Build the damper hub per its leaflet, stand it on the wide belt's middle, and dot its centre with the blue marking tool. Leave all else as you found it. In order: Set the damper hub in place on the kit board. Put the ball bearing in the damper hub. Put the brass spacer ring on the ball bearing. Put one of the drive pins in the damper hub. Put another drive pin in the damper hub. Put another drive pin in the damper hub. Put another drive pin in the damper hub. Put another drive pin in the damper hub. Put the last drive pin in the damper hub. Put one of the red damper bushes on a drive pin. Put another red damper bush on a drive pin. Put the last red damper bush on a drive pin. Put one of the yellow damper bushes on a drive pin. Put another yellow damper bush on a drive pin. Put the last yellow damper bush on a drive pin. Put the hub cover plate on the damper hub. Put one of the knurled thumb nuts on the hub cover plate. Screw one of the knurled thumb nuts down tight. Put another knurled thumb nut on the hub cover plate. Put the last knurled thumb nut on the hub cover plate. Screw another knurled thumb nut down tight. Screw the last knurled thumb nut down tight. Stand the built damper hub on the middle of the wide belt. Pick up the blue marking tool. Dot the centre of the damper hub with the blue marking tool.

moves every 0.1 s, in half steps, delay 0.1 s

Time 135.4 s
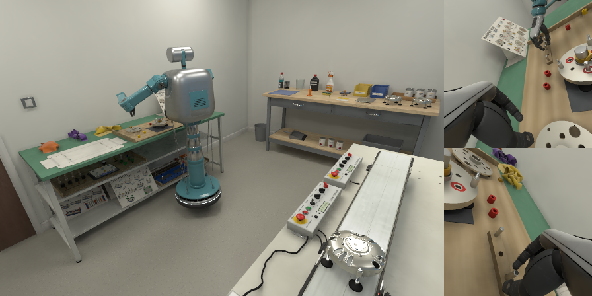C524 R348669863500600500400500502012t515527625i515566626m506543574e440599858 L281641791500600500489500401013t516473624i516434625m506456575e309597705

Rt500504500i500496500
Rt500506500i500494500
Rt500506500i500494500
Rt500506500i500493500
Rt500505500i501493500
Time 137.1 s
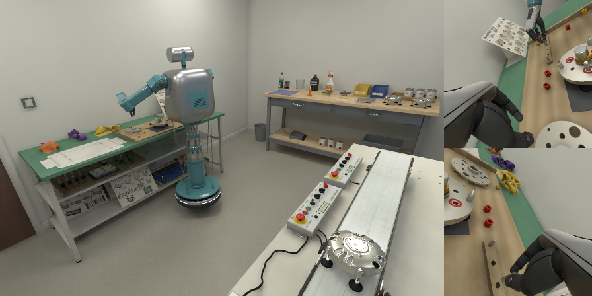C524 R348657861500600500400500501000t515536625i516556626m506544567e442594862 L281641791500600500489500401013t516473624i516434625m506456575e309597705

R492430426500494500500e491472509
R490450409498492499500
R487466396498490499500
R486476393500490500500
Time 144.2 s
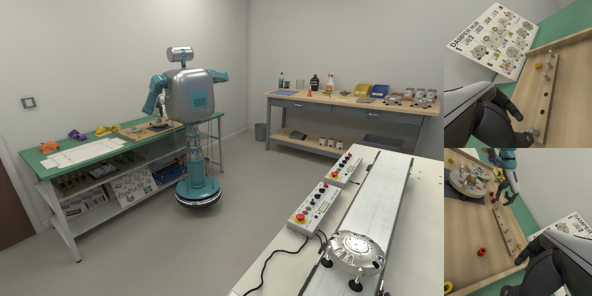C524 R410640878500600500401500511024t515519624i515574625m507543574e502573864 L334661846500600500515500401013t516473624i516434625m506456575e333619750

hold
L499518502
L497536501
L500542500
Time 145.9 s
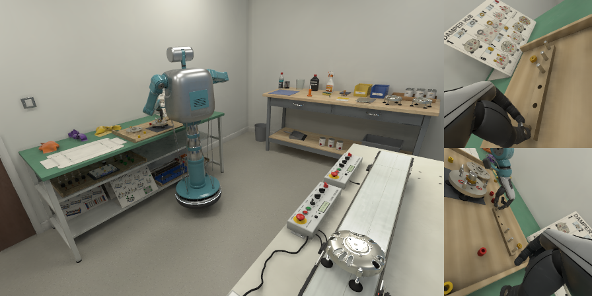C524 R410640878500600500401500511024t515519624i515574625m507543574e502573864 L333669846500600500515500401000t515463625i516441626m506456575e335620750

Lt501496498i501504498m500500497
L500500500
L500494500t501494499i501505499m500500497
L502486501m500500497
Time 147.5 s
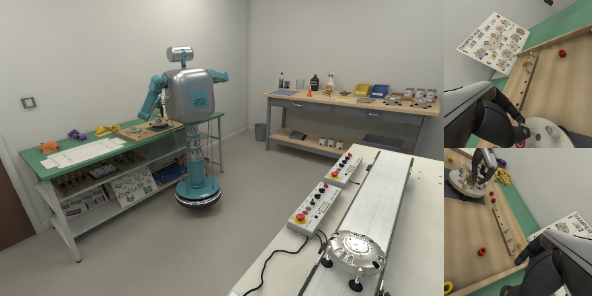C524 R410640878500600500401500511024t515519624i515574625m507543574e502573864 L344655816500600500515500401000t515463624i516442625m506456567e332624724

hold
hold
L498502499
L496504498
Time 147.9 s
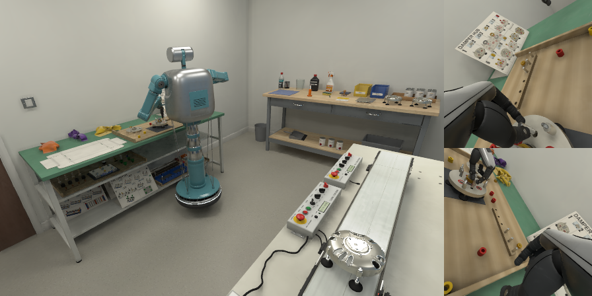C524 R410640878500600500401500511024t515519624i515574625m507543574e502573864 L344656816500600500515500401000t515463624i516442625m506456567e332624723

L496506498
L500506500
L500508500
L500510500
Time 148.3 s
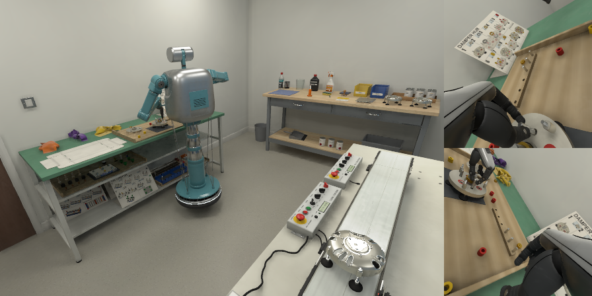C524 R410640878500600500401500511024t515519624i515574625m507543574e502573864 L344657815500600500515500401000t515463624i516442625m506456567e332624722

L500510500
L500512500
L500512500
L500512500
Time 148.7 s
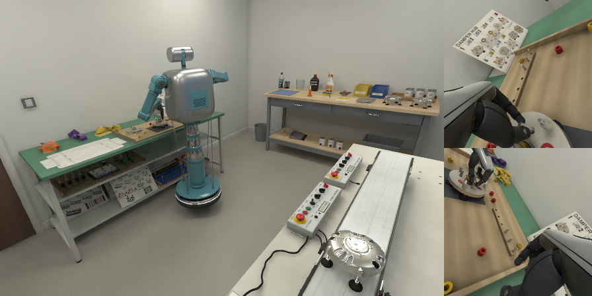C524 R410640878500600500401500511024t515519624i515574625m507543574e502573864 L344659815500600500515500401000t515463624i516442625m506456567e333625721

hold
hold
hold
R468512497500496500500t500505500i500495500 Lt500497499i500503499
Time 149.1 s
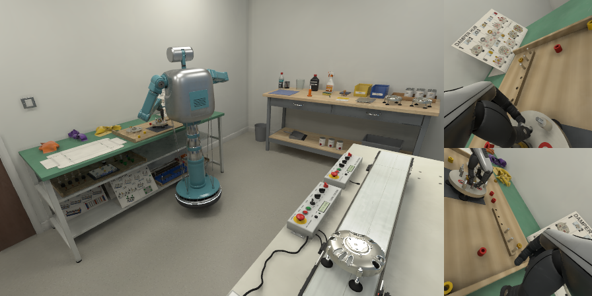C524 R410640878500600500401500511024t515519624i515574625m507543574e502573864 L344660815500600500515500401000t515463624i516442625m506456567e333625721

R438522492500490500500 Lt500499500i500501500
R417530490500488500500i500495500 L500502500t500501500i500499500
R411532489500488500500t500503501i500496500 Lt500502500i500498500
R407534487500488500500t500503501e408528519 Lt500502500i500498500
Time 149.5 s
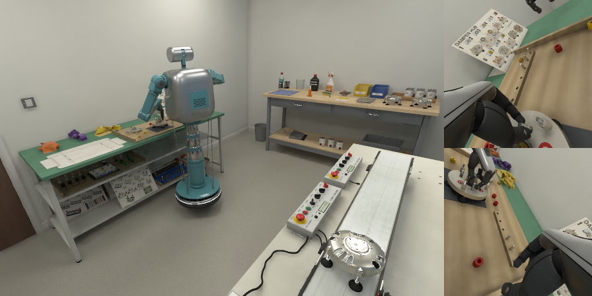C524 R396645877500600500400500504017t515524624i515569625m507543574e492578867 L344660815500600500515500401001t515464625i516441625m506456567e333625721

R407534487500488500500t500499500i500499500 L498496499t500503500i500497500
R407532487502488501500t500504499i500494499m500500499 L494470499500502500500t500505500i499496500m500500502
R409532488502488501500t500502500i500499500m499500500 L485444494500506500500t500503500i499498500m500501504
R408534490501488503500 L453446482500510500500t500507500i499494500
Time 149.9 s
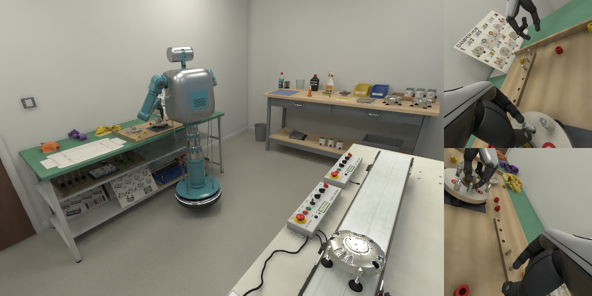C524 R377653874500600500400500495012t515527624i516565625m507543574e471584870 L343656815500600500514500401006t515468624i516438625m506456568e332624721

R409534488499488502500 L419460469500512500500t501511500i500489500m500501503
R418528488500488500500 L401472461500512500500t501511500m500500502
R435522490502490501500 L398476462500510500500i500493500m500500502
R463514496 L398476462498510499500t500503500m500499502
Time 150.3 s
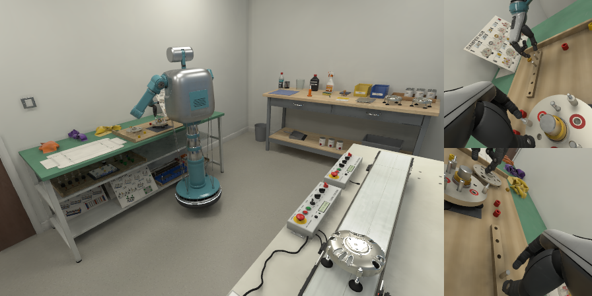C524 R358659871500600499401500485012t515528625i516566625m506543574e451590867 L326648808500600500506500400022t515479625i515427625m506457572e322616715

L398476462498510499500
R499500502 L398476462500508500500
L399478460500508500500
L399480460500510500500
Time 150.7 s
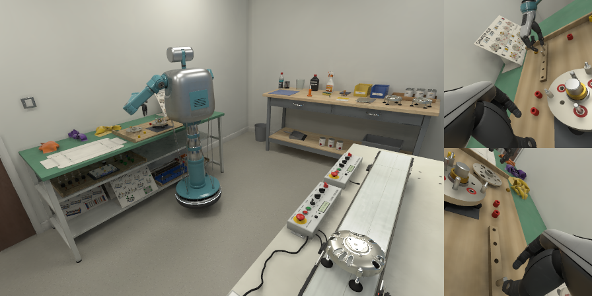C524 R355660871500600500401500484012t515528625i516566625m506543574e446592865 L304643800500600500499500400025t515481625i515425625m506456574e313604707

L401482461500510500500
L410492466500510500500
L425504471500510500500
L457506484
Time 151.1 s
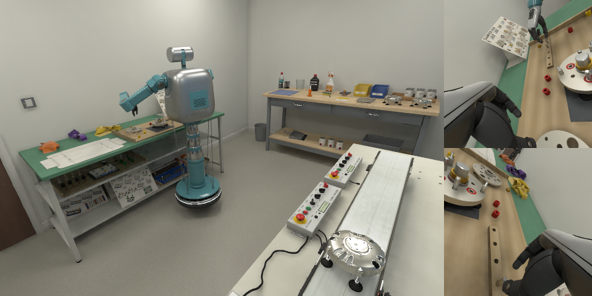C524 R355660871500600500401500484012t515528625i516566625m506543574e446592865 L284640792500600500491500400025t515481625i515425625m506456574e309597704

L487504495
hold
hold
L500500500
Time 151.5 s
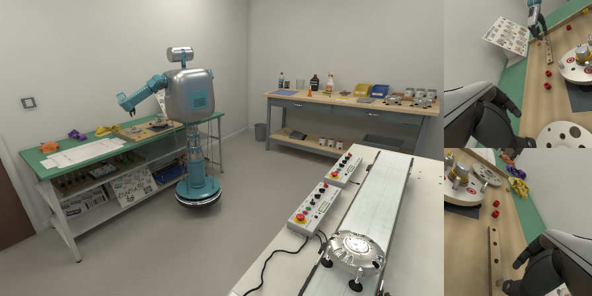C524 R355660871500600500401500484012t515528625i516566625m506543574e446592865 L281641791500600500490500401025t515481625i515425625m506456574e308597704

R500504500
R499520502
R500536504
R500540504
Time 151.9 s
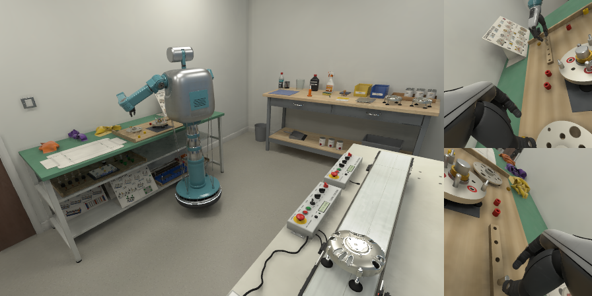C524 R355663872500600500401500484012t515528625i516566625m506543574e445592864 L281641791500600500490500401025t515481625i515425625m506456574e308597704

R501536503501500498500
R500522500
hold
hold
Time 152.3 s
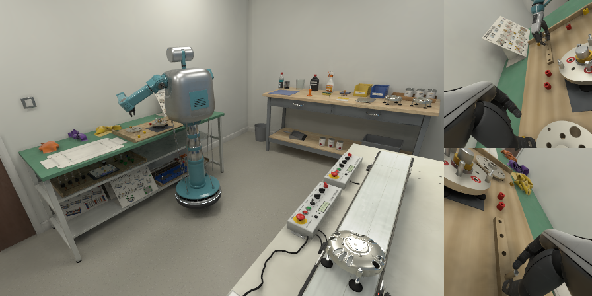C524 R355669872501600500401501484012t515528625i516566625m506543574e443596861 L281641791500600500490500401025t515481625i515425625m506456574e308597704

Rt500503500i500498500
Rt500505500i500495500
Rt500505500
Rt500505500i500495500
Rt500505500i500495500
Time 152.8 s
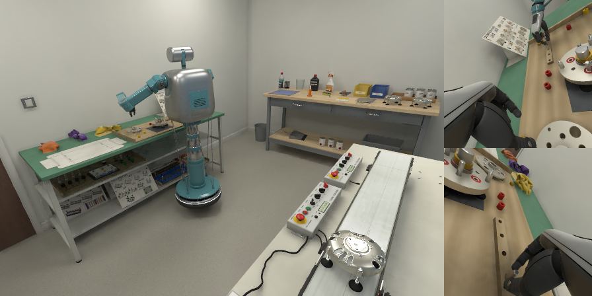C524 R355669872500600500401500484005t515532625i516562626m506543574e443596861 L281641791500600500490500401025t515481625i515425625m506456574e308597704

Rt499505500i500495500
Rt499505500i500494500
Rt500502499i500498499
R500500500t501506498i501494498m500500498
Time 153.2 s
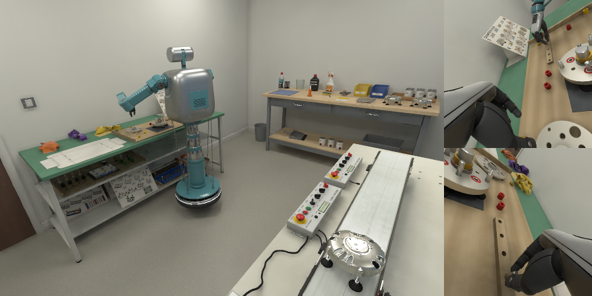C524 R355669872500600500401500484000t515536625i516558626m506543574e443596861 L281641791500600500490500401025t515481625i515425625m506456574e308597704

Rm501500497
Rt501507498i501493498
R500494500m500500497
R500486500m500500497
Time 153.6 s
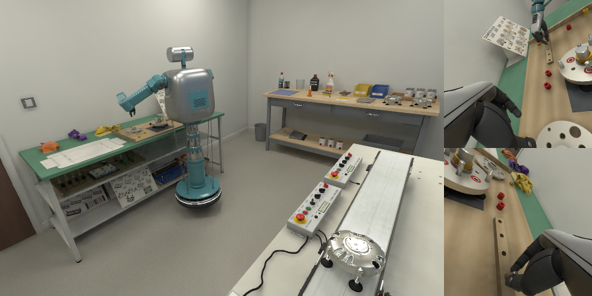C524 R355669872500600500401500484000t515537625i516557626m507543571e443596861 L281641791500600500490500401025t515481625i515425625m506456574e308597704

R500476500i501494498m500500497e505482512
R497472496
R490464477500496500500m500500498
R482462452500492500500
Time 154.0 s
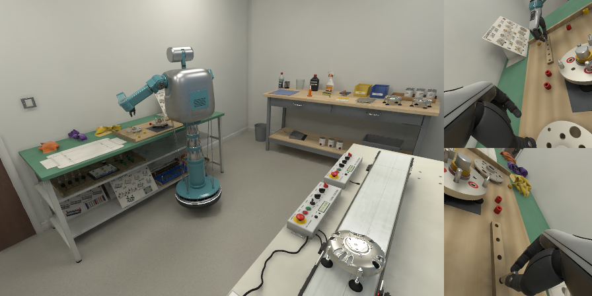C524 R355664871500600500401500484000t515537625i516557626m507544568e444593863 L281641791500600500490500401025t515481625i515425625m506456574e308597704

R472468429500492500500
R465480412498492499500
R463486403498492499500
R463486403500492500500e462496487
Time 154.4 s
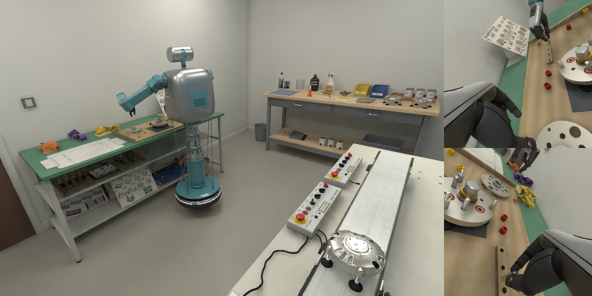C524 R349658855501600500402501478000t515537625i516557626m507544567e441591863 L281641791500600500490500401025t515481625i515425625m506456574e308597704

R463486403500492500500e457496482
R463486403499492502500e456500477
R463488403499492502500e453504473
R462490405500492500500
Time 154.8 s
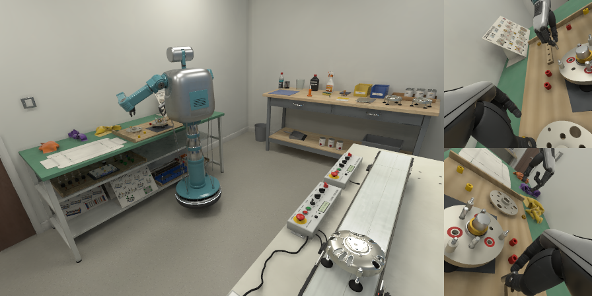C524 R341655834500600500404500473000t515537625i516557626m507544567e433591859 L281641791500600500490500401025t515481625i515425625m506456574e308596705

R467500417500492500500
R475510432500494500500
R487510461
R495504488
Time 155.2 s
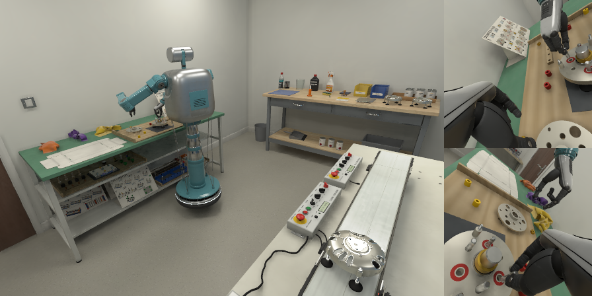C524 R334656818500600500405500468000t515537625i516557626m507544567e423592852 L281641791500600500490500401025t515481625i515425625m506456574e308597704

hold
R500500500
hold
R502500501
hold
R501502503
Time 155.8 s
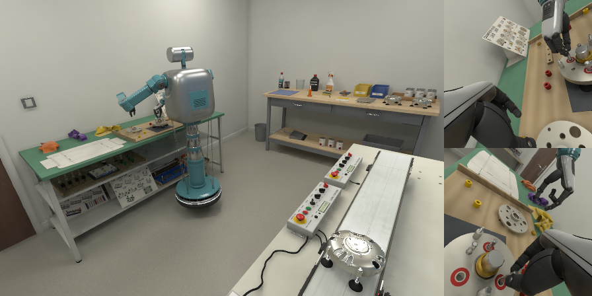C524 R334656817500600500405500468000t515537625i516557626m507544567e422593851 L281641791500600500490500401025t515481625i515425625m506456574e308597704

R499504502
R500508500
R500510500
R500512500
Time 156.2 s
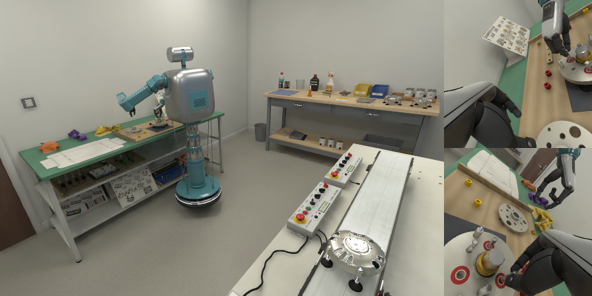C524 R334657818500600500405500468000t515537625i516557626m507544567e422593851 L281641791500600500490500401025t515481625i515425625m506456574e308597704

R500512500
R500512500
R500512500
hold
